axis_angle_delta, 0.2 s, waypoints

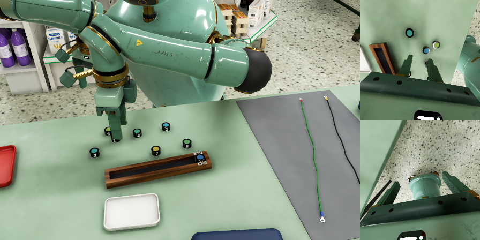R 474 -25 18, 0 0 -100, 0 -100 0, 110. L 614 157 51, -2 -2 -100, -90 -43 3, 38. Camera 1061 577 522, -68 -40 -61, -50 87 -2

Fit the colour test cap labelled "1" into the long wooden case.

right position: 0.0 0.0 -0.1
left position: 0.0 0.0 -0.1; rotation: 0.04 0.26 -0.96 0.2
